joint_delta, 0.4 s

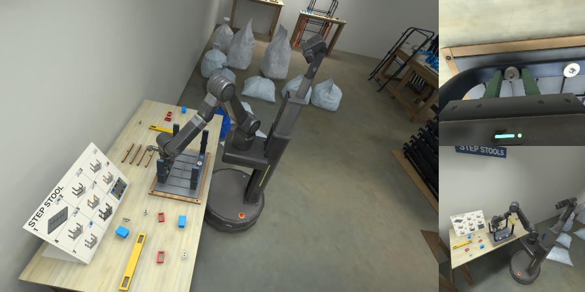R joints -48 49 80 0 51 48, 469 361 56, 0 0 -100, 1 -100 0, 37. Torso joints 410. Base. Camera 225 1137 1047, -1 -73 -68, -98 -13 16

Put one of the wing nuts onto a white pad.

R499484495500521496505
